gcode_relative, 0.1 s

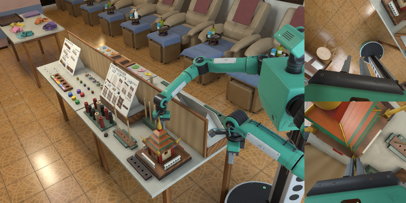R 720 -205 1001, 0 3 -100, 98 -18 0, 8. L 450 361 1278, 0 -1 -100, -29 -96 0, 26. Base. Camera 764 1170 2166, 1 -82 -57, -100 4 -7

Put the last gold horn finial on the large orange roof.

T1 G91 G1 X0.0 Y0.0 Z0.0 A0.0 B0.1 C0.0 S26.4
